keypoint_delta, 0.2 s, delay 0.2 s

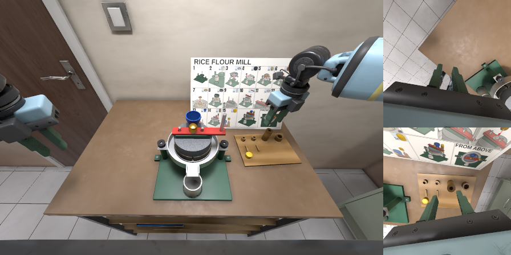R 303 353 366, 0 100 0, 94 0 34, 45. L -335 275 190, 0 100 0, 86 0 52, 24. Base. Head 0 47. Camera 477, 0 73 68, 100 0 0

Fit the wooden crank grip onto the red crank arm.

R510515501500499502501499500 L499500500 B500500500 E500499
